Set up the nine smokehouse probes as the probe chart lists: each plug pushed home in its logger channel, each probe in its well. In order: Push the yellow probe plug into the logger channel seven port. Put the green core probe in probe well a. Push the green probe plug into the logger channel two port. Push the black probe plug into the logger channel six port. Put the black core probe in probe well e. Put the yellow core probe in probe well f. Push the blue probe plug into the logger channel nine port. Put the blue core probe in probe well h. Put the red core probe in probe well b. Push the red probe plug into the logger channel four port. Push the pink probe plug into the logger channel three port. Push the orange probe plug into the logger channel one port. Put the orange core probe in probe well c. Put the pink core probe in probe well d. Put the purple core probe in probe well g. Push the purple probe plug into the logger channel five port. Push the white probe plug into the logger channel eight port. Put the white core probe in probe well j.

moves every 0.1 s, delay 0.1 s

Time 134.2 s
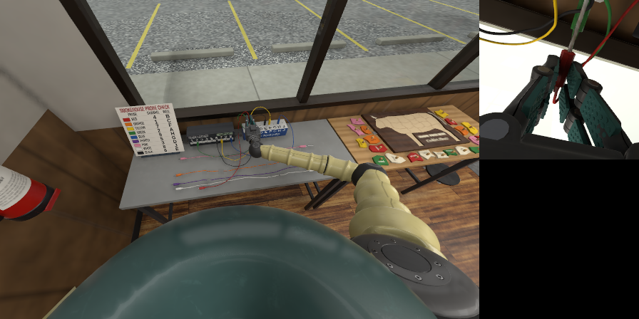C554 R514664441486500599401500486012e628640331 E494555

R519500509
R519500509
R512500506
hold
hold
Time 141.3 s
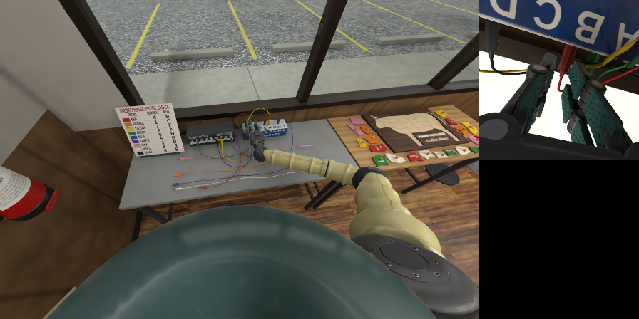C554 R524674438486501599401500486020e636640323 E494555

R509458453501495501500e536477479
R504460458501490503500e535474479
R499464465502482506500e535471478
R495469472503476507500e533471477
R492478476506474506500e527479477
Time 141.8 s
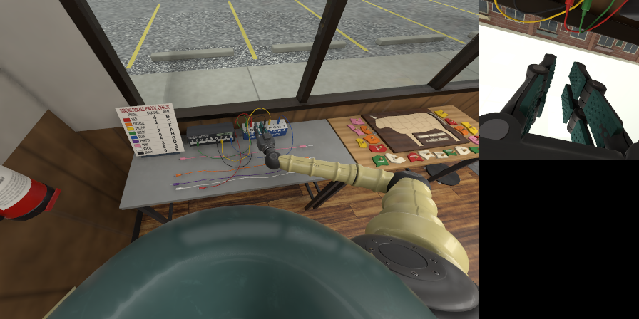C554 R527653416467498594406494467020e654626312 E494555

R490484478508474505500e519489478
R489489480511477503500e511497484
R489491482513480502500e505494496
R487493483515482501500e501487509
R484492483518483499500e497482519
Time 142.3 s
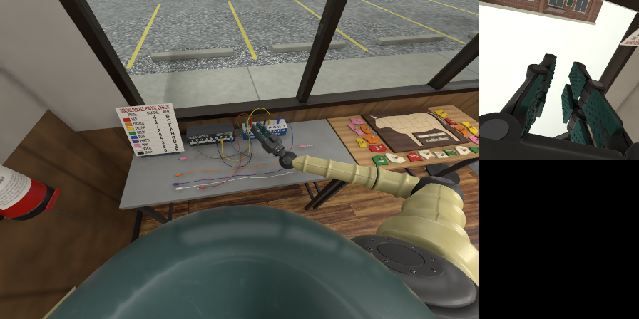C554 R522646405434479572427499432020e659621307 E494555

R481492482521484498500e493487521
R480492482523484498500
R479494482525484498500
R479494483526485497500
R478495484526486497500
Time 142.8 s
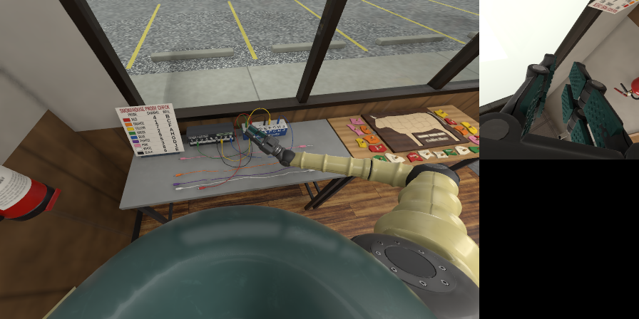C554 R512642395417460538448532420020e654617318 E494555

R478496484526487498500
R478498484526487498500
R479499484526487498500
R479499484527487498500
R478500483527487498500
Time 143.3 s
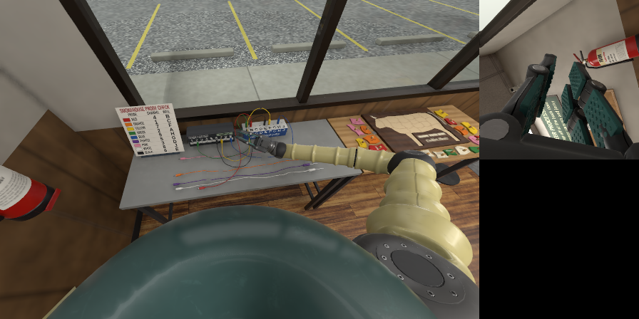C554 R501641387411455497468569435020e644615332 E494555

R478501484526487498500e478496524
R479504484526487498500
R479505484526488498500
R479506484526488497500
R479507484526487497500
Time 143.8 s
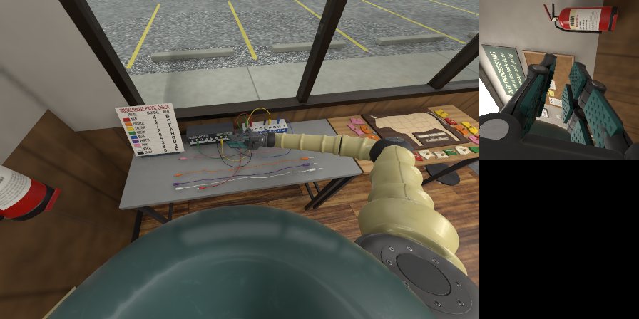C554 R490642378414469458482593469020e632612344 E494555

R480508484526486496500
R479509484526487495500
R480510485526487494500
R480510485525487494500e476477521
R480511485525487494500e475478520
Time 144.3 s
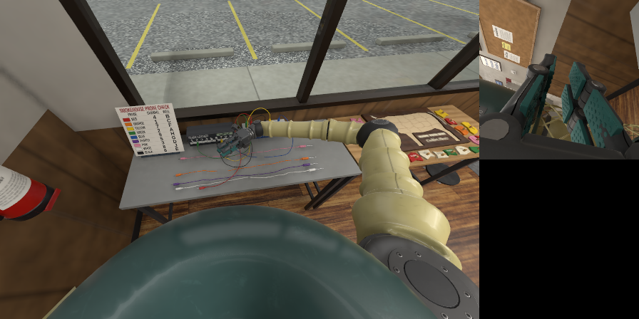C554 R480647370427503432492599513020e619601357 E494555

R480512484525488494500
R480513485525489492500
R481513485526489490500
R481514486526490490500
R480515486525491490500
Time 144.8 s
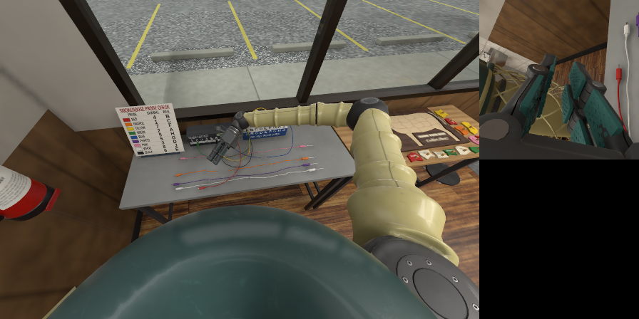C554 R469655362447545429497584555020e605584367 E494555

R481517486525491489500e463458516
R481518486526491489540
R481520487525493488540
R481523487525495486540
R483526488525497485529e428444506
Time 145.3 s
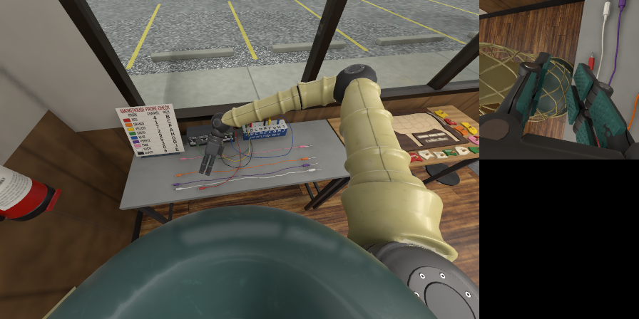C554 R459666355470582451501551586056e579559375 E494555

R486529490525498486500e430463502
R491532493524498487500e432476499
R494534496523498487500e425476495
R497538499519499489500e429486493
R498537499514499492500e445500494
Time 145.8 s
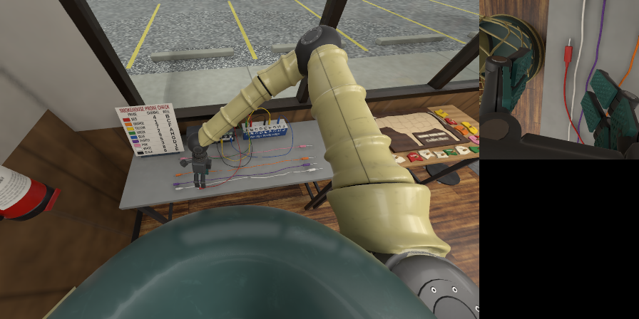C554 R453682351494599490504510599072e541545375 E494555

R500523500508500496500
R501508500
hold
hold
hold
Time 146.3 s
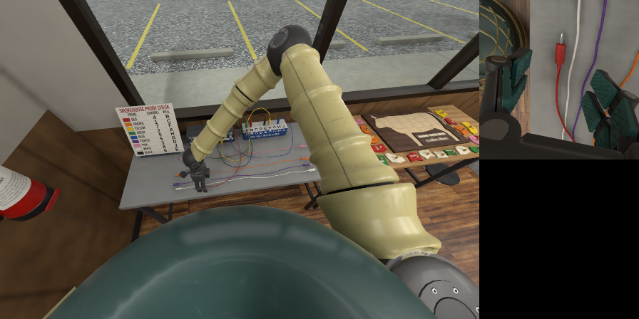C554 R454691351500600500504500600072e533546374 E494555

hold
R499505500500494500460
R499509500500488500460
R498511499500485500460
R498511500500486500473
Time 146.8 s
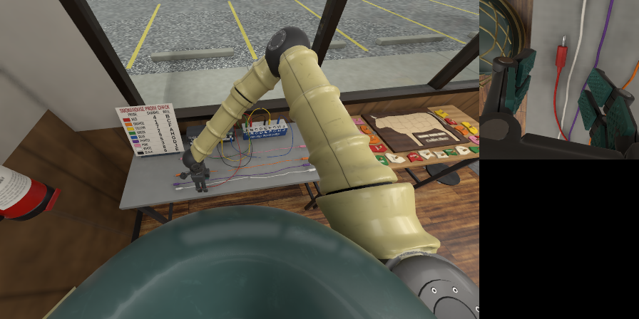C554 R453693351500600500493500600041e532548374 E494555

R499513500500492500500e495513501
R500515500e498514502
R501513500e497511501
R500509500e496507500
Re498503500
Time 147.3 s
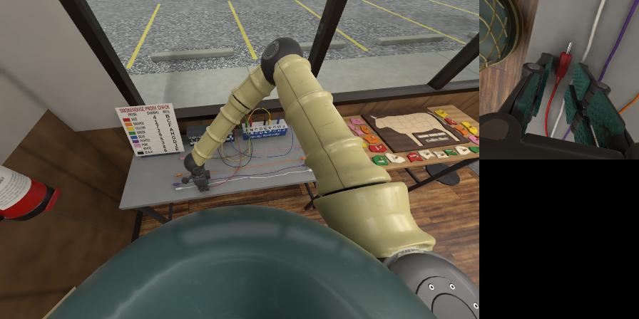C554 R453700351500600500483500599027e530553374 E494555

R500501499
hold
R500500500500500500473
hold
hold
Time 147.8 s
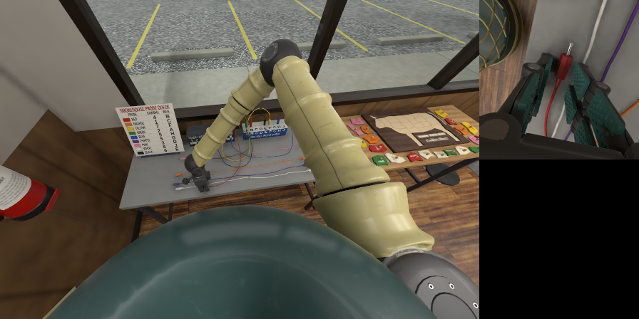C554 R453701351500600500483500599023e530553375 E494555

hold
hold
hold
R504480501500505500500
R507461504500511500500e518470498
R508458513500519500500e523471498
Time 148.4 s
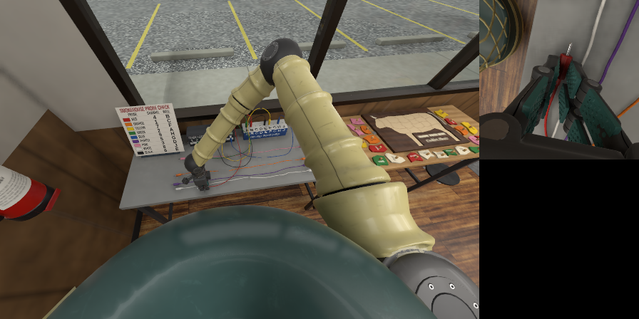C554 R454695352499600500488500599012e534546374 E494555

R507467522500525499500e523479499
R503476532499528499500e521487500
R500483538499528500500e516493500
R499490540500528500500e513498501
R499493541501528500500e509501501
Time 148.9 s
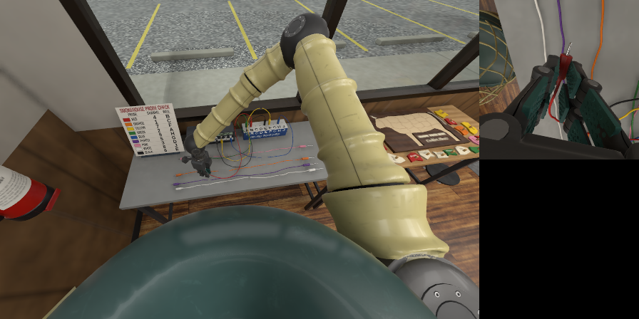C554 R456681367500600499535500594012e544540374 E494555

R499495542500527500500e506502501
R499496542500527500500e505502501
R498497542501528500500e504506502
R498498541501528500500e500508502
R498501541500527500500
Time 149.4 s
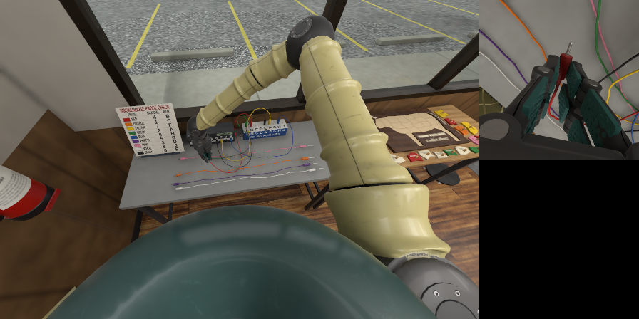C554 R456679389500600500577500564012e546543375 E494555

R498506541500527500500
R497513538501528500500e490515502
R497520534501526500500e489522503
R497524528501518500500
R498524521501510500500
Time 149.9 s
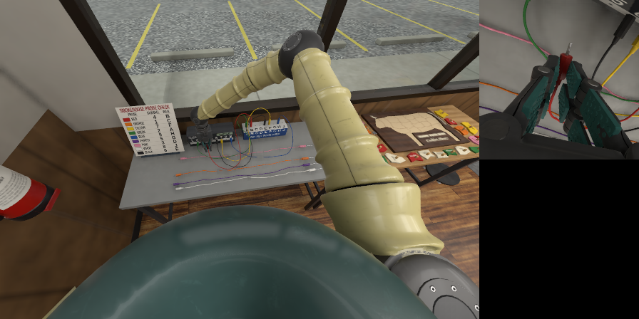C554 R455685410500600499598500520012e541553376 E494555

R498515511
hold
R500500500
hold
R499501500
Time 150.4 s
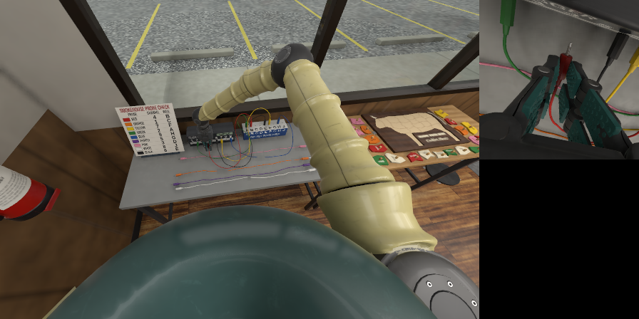C554 R454691414500600500599500514012e539556377 E494555

R495507501
R491511502
R492508508
R496501514
R498499513e501509501
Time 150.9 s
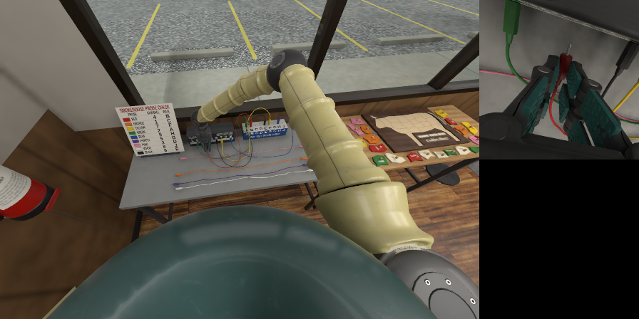C554 R451694417500600500599500514012e536561376 E494555

R499500509
R499500507
R498499506
hold
hold
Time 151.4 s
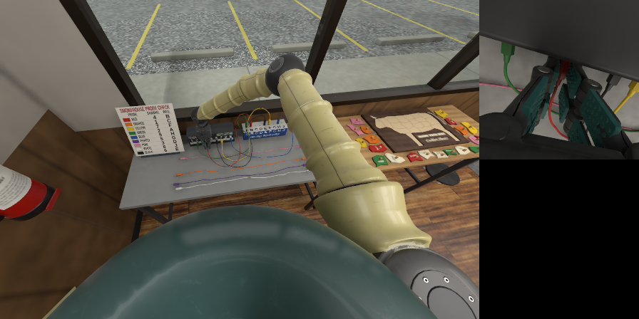C554 R451694421501600500599499514012e536563377 E494555

hold
hold
R499500503
R498500507
R498500508
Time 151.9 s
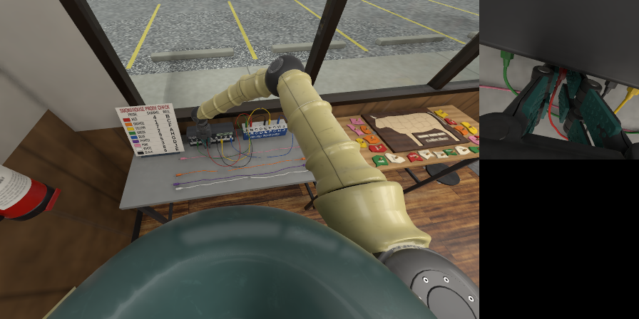C554 R451694422501600500599499514012e535564377 E494555

R498500509
hold
R499500506501500501500
hold
hold
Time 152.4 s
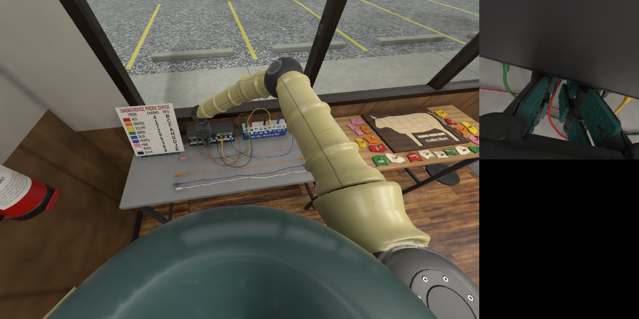C554 R450694424500600499599500514012e535565377 E494555

R499500502
R499500500501500500510
R499500500501500500507
hold
hold
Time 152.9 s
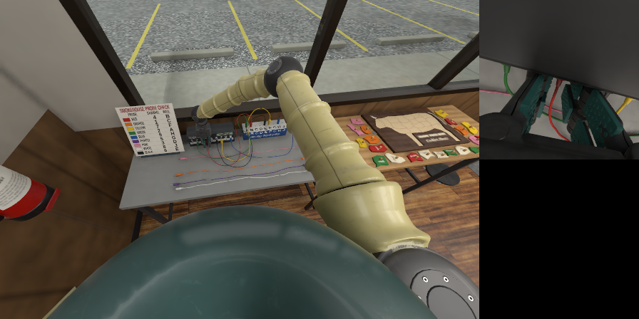C554 R450694423500600500599500514019e535564377 E494555

hold
R501500500
hold
hold
hold
R500480495500497500500
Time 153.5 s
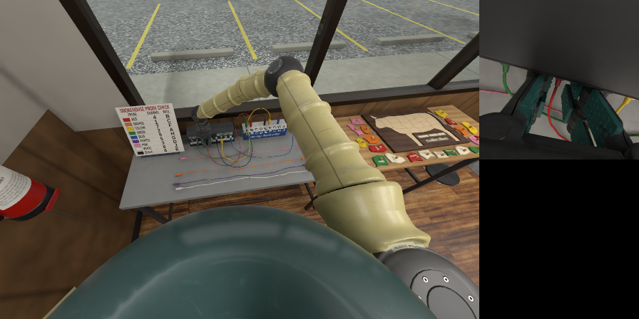C554 R451694423500600500599500514019e535564377 E494555

R500462491500493500500e513471499
R497458489500484500500e514474499
R493469487500477500500
R486478487499473500500
R479483486499472500500
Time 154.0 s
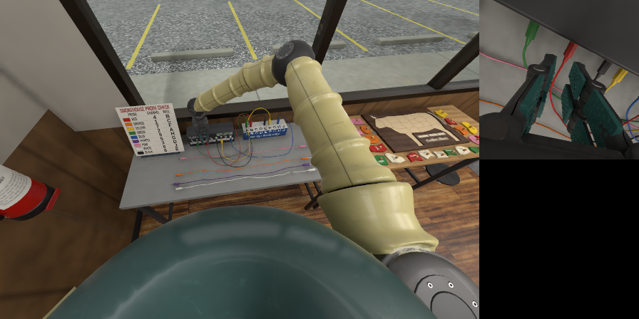C554 R448678418500600501592500540019e539552376 E494555

R475489484500473500500e488501499
R474493485500473500500e487506499
R473498485500473500500e485510499
R472501486500473500540e482510498
R472503486500473500540e481512498
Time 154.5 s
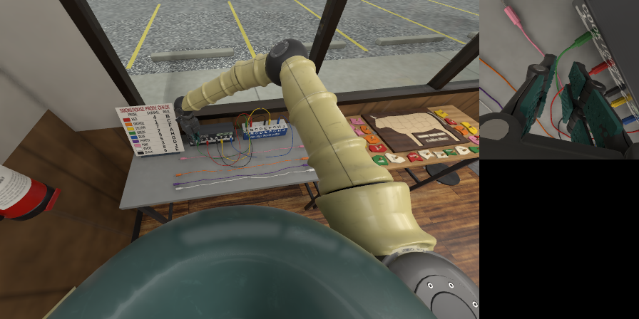C554 R435674410500600500560500580019e531555375 E494555

R472505486500473500540
R474509487500473500527
R476513488500473500500
R481520491501473501500e485521498
R486525493501473501500e489526499
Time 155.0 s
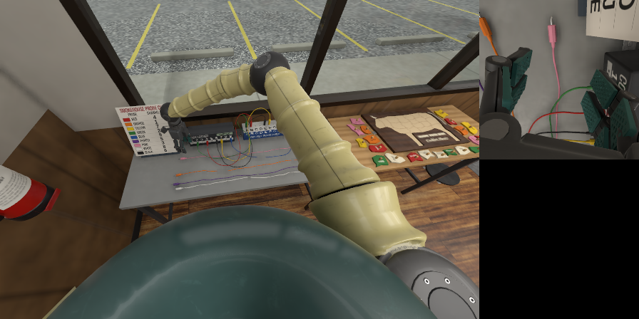C554 R421678404501600499513500599072e521564374 E494555

R493529497500479500500e494527499
R498529498500486500500
R500519499500493501500
hold
R500498501501500500500
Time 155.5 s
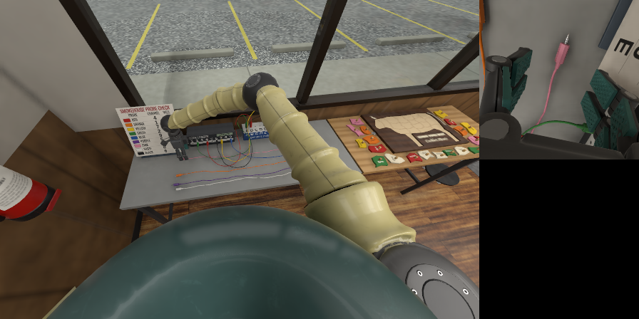C554 R418692402500600499484501599072e519574373 E494555

R500499500
R500501499500499500460
R498509498500496500460
R497517498500493500460
R497520498500495500500
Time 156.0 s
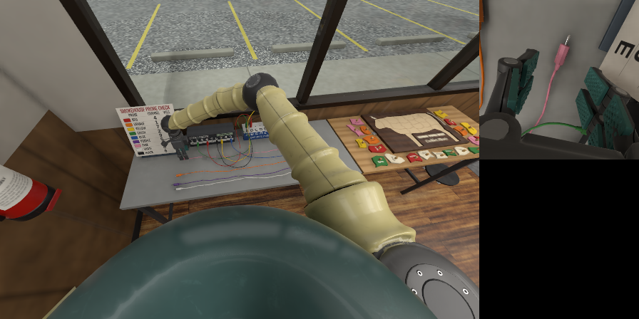C554 R417694402500600500480500598034e517577373 E494555

R499519499
R500515499e499512499
R500510500
R500507500
R500504500
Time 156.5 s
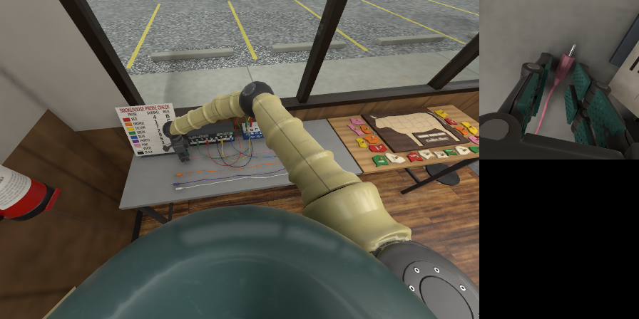C554 R417701402500600500477500597028e515581372 E494555

R500503499
hold
R500503499500500500490
R500503499500500500490
R500503500500500500476
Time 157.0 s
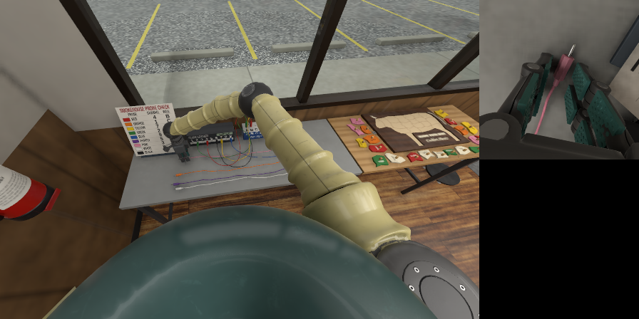C554 R417702402500600500477500597018e515581372 E494555

hold
R500502500
hold
hold
hold
R504485498500506500500
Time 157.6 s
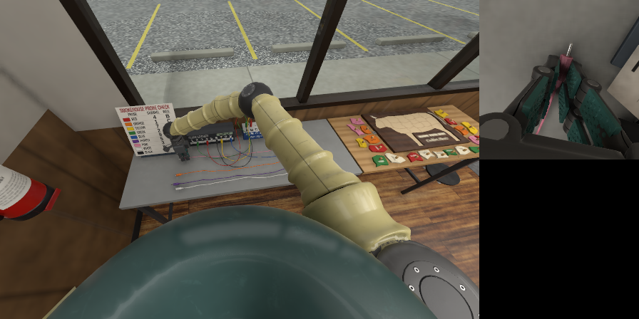C554 R417702402500600500477500597012e515581372 E494555

R508469496500512500500e514473505
R510465497500520500500
R512472498499526500500
R514479498499528500500
R517480501499528500500e516477503
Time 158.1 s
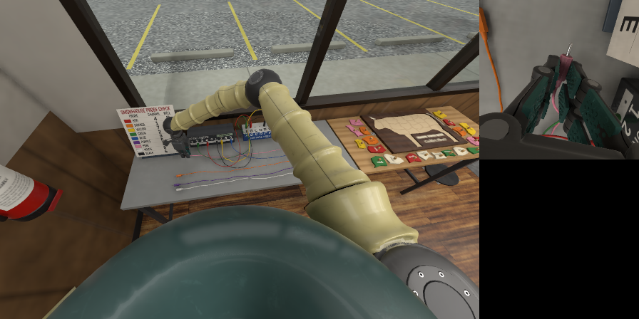C554 R423690400500600500515500599012e522568374 E494555

R520483501499528500500e518480503
R523486501500529500500e518482503
R524488503500529500500e518480502
R524494502499528500500e517485502
R525495505499528499500e516485501
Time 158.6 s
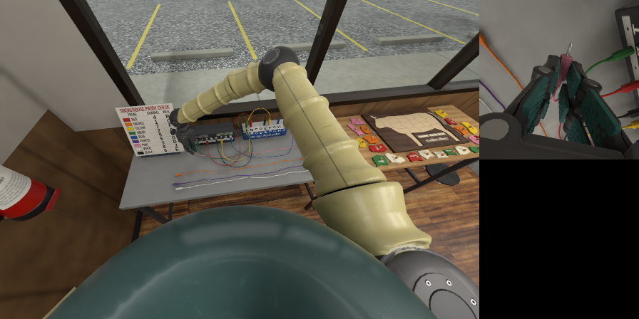C554 R435681401499600500564500577012e532556375 E494555

R525498506499528499500e515488501
R524503508500528500500e513492501
R520507511500529500500e510497501
R513513514500529500500e502504501
R507518516500527500500e496510501
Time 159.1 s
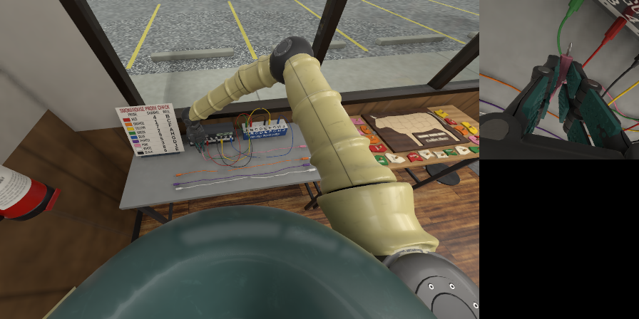C554 R446684406500600500594500533012e537553376 E494555

R502522517500519500500
R499523516500510500500
R498514510500504500500
hold
R500499500
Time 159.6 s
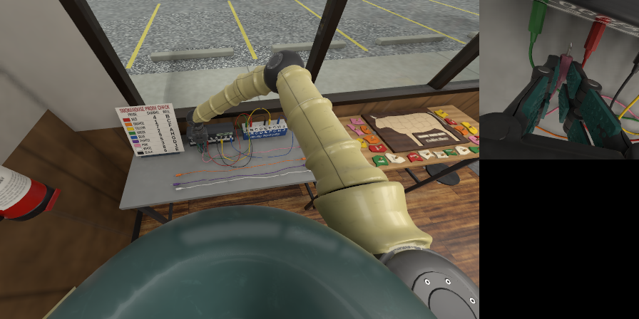C554 R447692412500600499599500514012e534560376 E494555

hold
hold
hold
hold
hold
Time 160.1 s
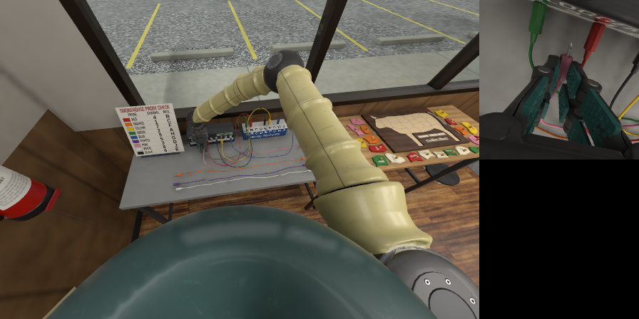C554 R447692412500600500599500514012e534560376 E494555

R495506501
R491512504
R492509509
R495501514501500500500e496509500
R498498513e500506500
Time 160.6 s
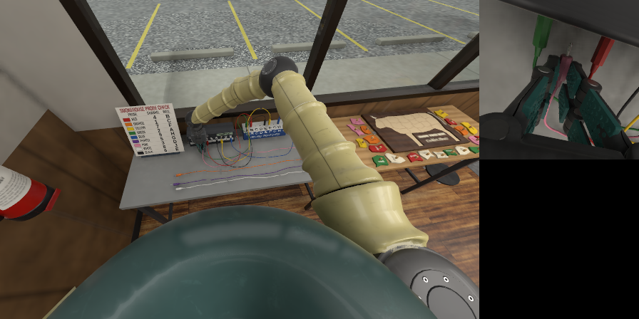C554 R444695416500600500599500514012e531565376 E494555

R500500510e499505500
R499500507e500504500
R498500506
hold
hold
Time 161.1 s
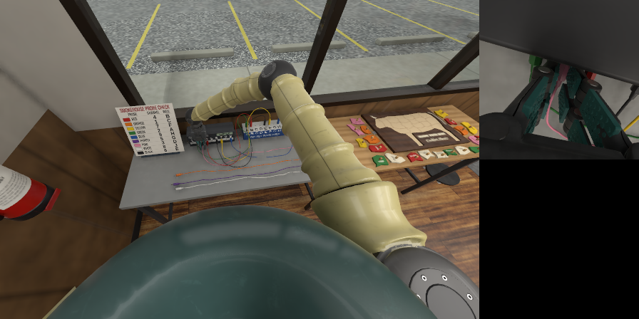C554 R443695420500600500599500514012e531567376 E494555

hold
hold
R499500503
R499500506
R498500508
R498500510
